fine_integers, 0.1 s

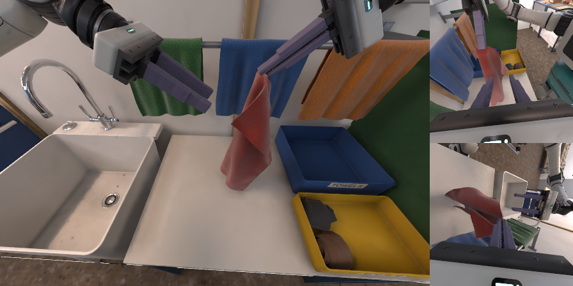R 468 -106 1253, 7 74 -67, 6 66 74, 3. L 424 21 1216, -4 -81 -59, -100 6 0, 46. Base. Head 0 45. Camera 151 0 1358, 71 0 -71, 0 -100 0
46763,-10633,125256,1260,28249,12617,258,42365,2053,121561,15987,-16933,8186,4601,0,0,0,-3,7871

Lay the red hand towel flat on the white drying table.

46749,-10619,125287,1221,28235,12623,0,42081,-456,120848,16462,-17391,7670,3918,-12,-5,1,16,7870
